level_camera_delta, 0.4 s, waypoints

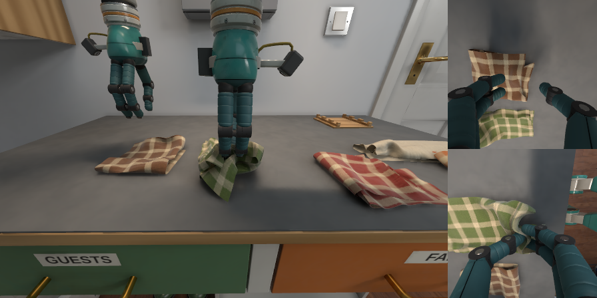R 13 103 229, -1 100 -3, 0 -3 -100, 0, tips 0 -5 142, 12 7 144, -12 8 145. L -188 67 369, 0 100 1, 3 -1 100, 52, tips 0 35 146, 12 -34 147, -12 -34 146. Base. Head 0 25. Camera 345, 0 42 91, 100 0 0

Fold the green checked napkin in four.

R499479525502500500500t500515491i500487494m500485493 L500500500500500500501i500500500m500501500 B500500500
